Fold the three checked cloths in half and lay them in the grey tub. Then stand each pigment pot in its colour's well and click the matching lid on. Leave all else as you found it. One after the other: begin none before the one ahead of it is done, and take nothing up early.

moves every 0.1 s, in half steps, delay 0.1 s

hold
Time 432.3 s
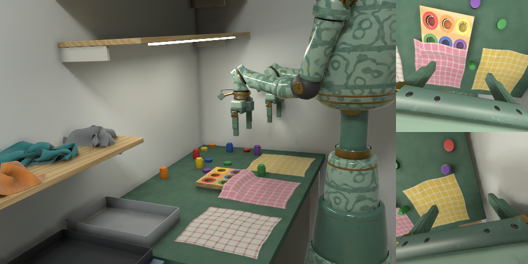C514 R586607708501600500551500586110e646551669 L539599630500600500551500586110e588549577

Le492500493
Le480500483
Le474500479
hold
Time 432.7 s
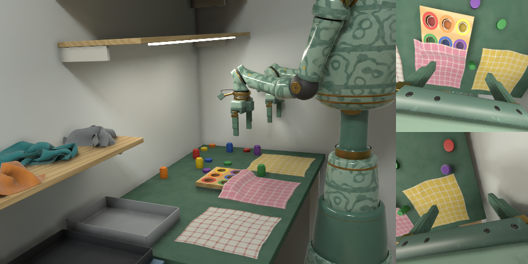C514 R586607708501600500551500586110e646550669 L539599630500600499551501586110e586549575

hold
L502498499
hold
hold
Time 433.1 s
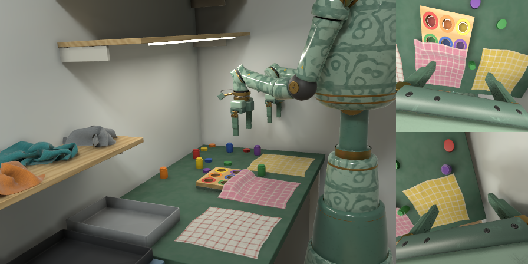C514 R586607708501600500551500586110e646551669 L539599630500600499551500586110e584549573

hold
B500505504
B499515514
B497525524
B496530529
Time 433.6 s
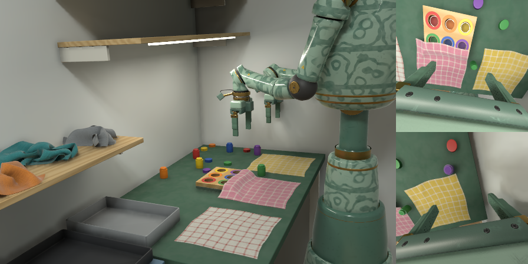C514 R584607707500600499550500586110e643551666 L538599628500600499550501586110e583549570

B497530528
B498522521
B499511510
B500507502
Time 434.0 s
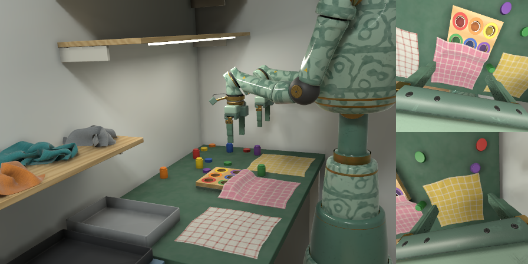C514 R570606688501600500543499590110e633551656 L531600605500600500542500591110e581549555

B500514500
B500524500
B500532500
B500539500
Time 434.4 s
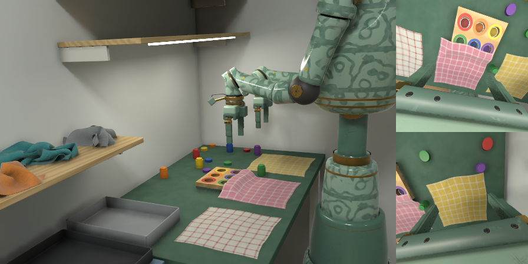C514 R567607684500600499542500591110e630551650 L529599601500600499542501591110e578549549

B500544500
B500546500
B500547500
B500546501
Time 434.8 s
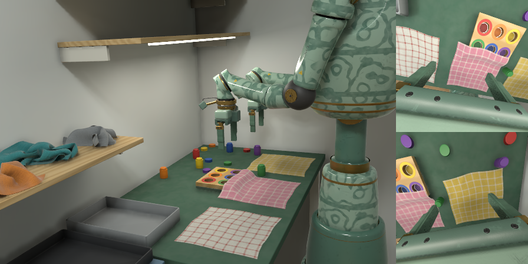C514 R559607666501600500542500591110e622551633 L520599583500600499542500591110e570549532

B500542501
B500535500
B500527500
B500518500
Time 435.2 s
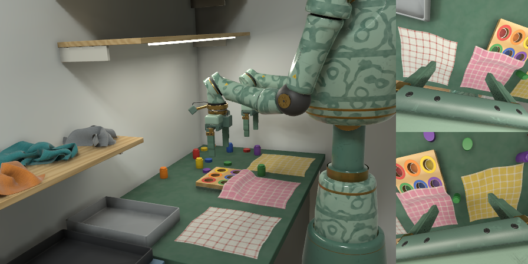C514 R551607649501600500542500591110e615551617 L512600566500600500542500591110e563549515

hold
hold
hold
hold
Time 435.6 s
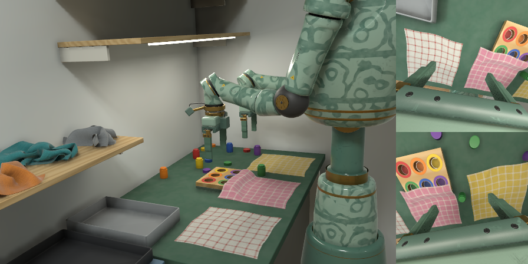C514 R549607645501600500542500591110e613551612 L510599562500600500542500591110e561549511

hold
hold
hold
hold
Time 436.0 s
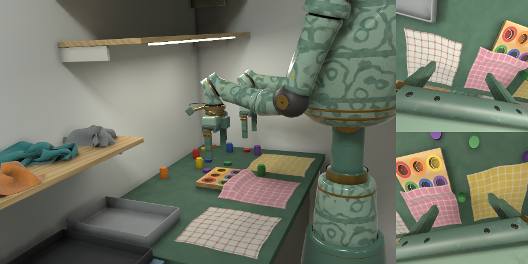C514 R549607645501600500542500591110e613551612 L510599562500600500542500591110e561549511

hold
hold
hold
B500506500
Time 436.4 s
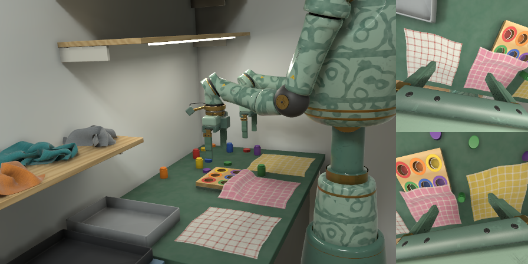C514 R549607645501600500542500591110e613551612 L511599562500600500542500591110e561549511

B500516500
B500526500
B500535500
B500542500
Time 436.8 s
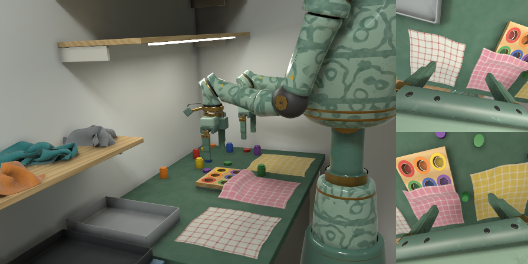C514 R547607640500600500542500591110e610551607 L508599557500600499542501591110e558549505

B500545500
B500543500
B500539500
B500531500
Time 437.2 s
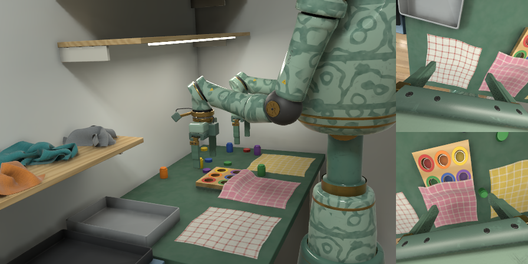C514 R538607622501600500542500591110e602551589 L500599539500600500542500591110e550549488

B500521500
B500510500
hold
hold
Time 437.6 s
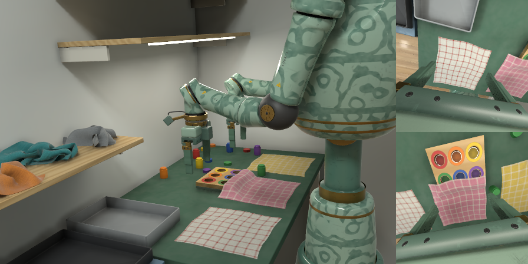C514 R534607613501600500542499591110e598551581 L495599530500600500542500591110e546549479

hold
hold
R499498489500496500500 L502500495500504500500
R498498483500490500494 L504500494500510500494
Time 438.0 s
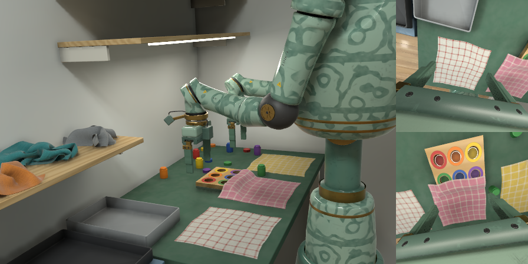C514 R534607614501600500542500591110e598551581 L496599531500600500542500591110e546549479

R499498471500480500500 L506500490500520500500
R497496459500474500491 L508500485500528500495
R497496450500470500500 L507500479500530500500
R495494446500468500495e513504494 L507500479500532500495
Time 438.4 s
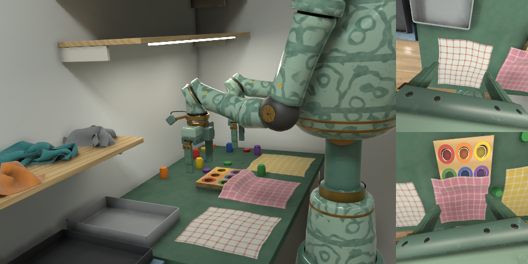C514 R534606608501600500530500596099e599551579 L497600529500600499554500584099e546550476

R496496448500468500500 L510502479500532500500
R495496451500468500496 L511502481500532500496
R495496449500468500500 L508500480500532500500
R496496448500468500495 L508500480500532500495
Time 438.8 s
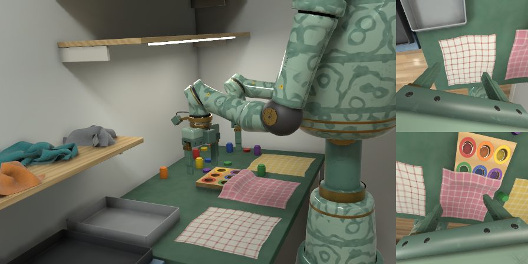C514 R532605596500600500505499600090e602552577 L499600524500600500573500568090e546551470

R495496446499466498500e504500498 L510502479500534500500
R496496448497468499495e501500502 L510502479500532500495
R495494451498468501500 L509500482499532498500
R495494449500468500495 L508500480499532498495
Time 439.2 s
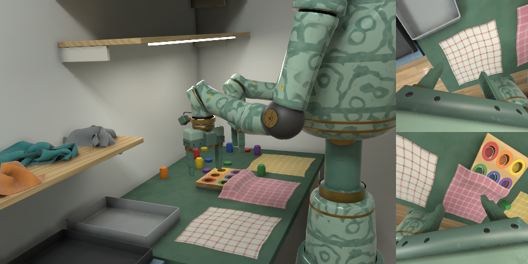C514 R531604585501600500480500598080e602552576 L501600520499600500588501547080e545551463

R495496449500468500500 L508500480502532499500
R496496448500468500495 L508502480502534499495
R497496450500468500500e495498498 L510502479500532500500
R495496451498468501495e494498501 L510500479500532500496
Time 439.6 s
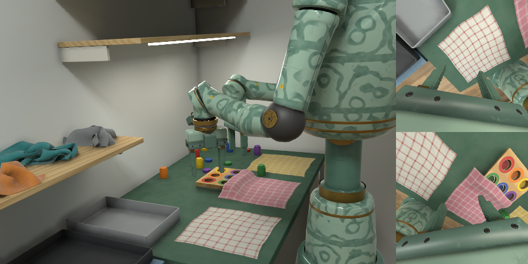C514 R530603574500600501456500590070e602552573 L502600516500600500597500523070e544550457

R495496451498468501500 L508500480500532500500
R496494448500468500496 L508500480500532500495
R496494448500468500500 L508502480500532500500
R495494449500468500495 L510502479500532500495
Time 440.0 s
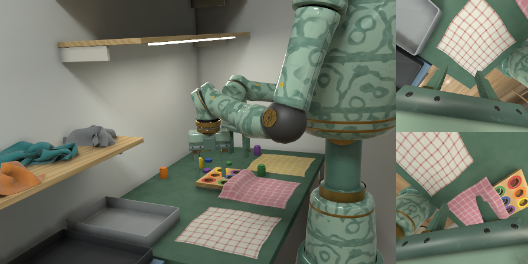C514 R529603564500600500438500578061e600552572 L504600512500600500600500502061e543549450

R495494449499468498500 L510500479500532500500
R495496449499468498495e482496496 L509500482500532500496
R495496451498470501500e483496497 L509502482500532500500
R495496455498472501500e484494499 L507500483500530500500
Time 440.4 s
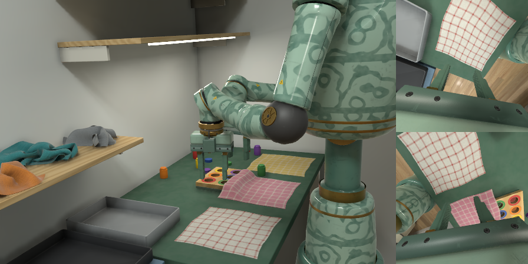C514 R527601551501600501419500558051e597551570 L506601507500600500597500474052e542548444

R498496465500478500500e487494500 L506500486500522500500
R498496479500486500500 L504500491500514500500
L503500496
R501500497 L500498500500500500497
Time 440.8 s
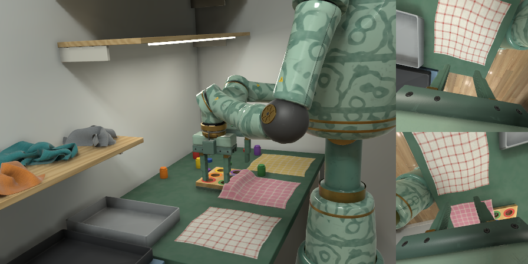C514 R526601543500600501410500544051e593550570 L507601504500600500590500457052e541546440

R502500499500500500500 L500498500500500500497
hold
hold
L500500500
R501500502
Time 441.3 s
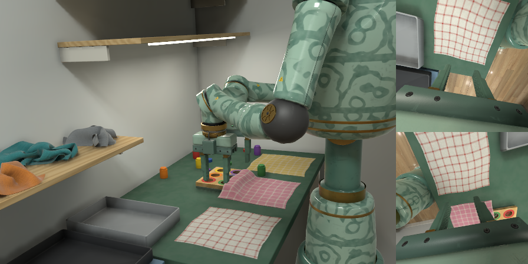C514 R526601543500600500410500543051e593550570 L507601504500600500590500457049e541546440

hold
hold
L500500500
R500506500e500508500 L500506500e491504496
R500518500e500520500 L500518500e480510492
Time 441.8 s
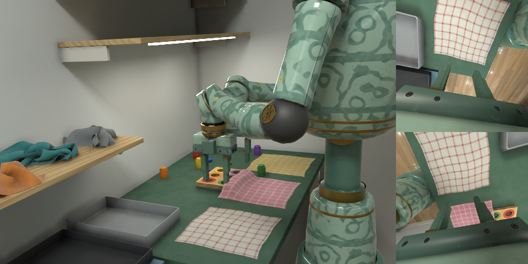C514 R527601543500600500410500543051e594550570 L507601504500600500590500457049e541546440

R502532499e499532503 L500530500e477520489
R500542500e500540500 L502542499e479528490
R500552500e502544495 L502552499e480532492
R500550500e503544496 L502550499e484534495
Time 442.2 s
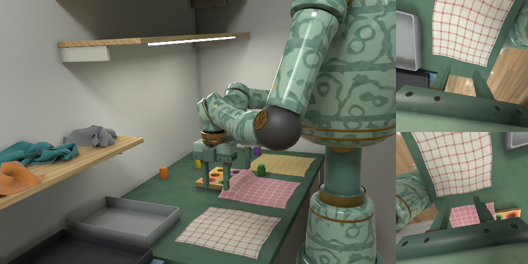C514 R527608543500600500410500543051e594556570 L507608504500600500590500457049e537550438

R500542500e500542500 L500542500e487534496
R500538500e499540503 L500538500e487534496
R500538500e499542503 L500538500499500498500e487534496
R500542500e500544500 L500544500e487536496
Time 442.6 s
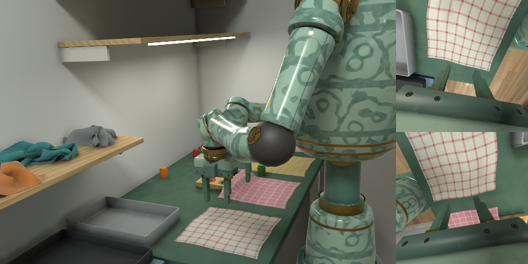C514 R527618543500600500410500543051e594566569 L507618504500600500590500457049e534558437

R500542500e500542500 L500542500e487534496
R502540499e501542502 L502540499e488534495
R502538499e499542503 L500538500e488534495
R502538499e499542503 L500538500e487534496
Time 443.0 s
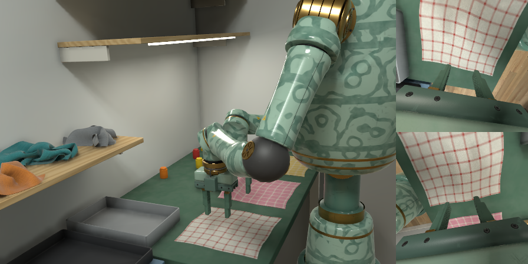C514 R527627543500600500410500543051e594575569 L507627504500600500590500457049e531565436

R500540500e499542503 L500538500e486532494
R500540500e499542503 L500538500e484532495
R500530500e496542506 L500532500e481530494
R500518500e496532509 L500518500e480520492
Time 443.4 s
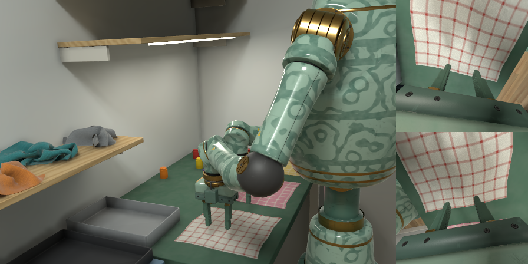C514 R527635543500600500410500543051e593584570 L507635504500600500590500457049e528573435

Re498514505 Le486504494
hold
hold
R500500500
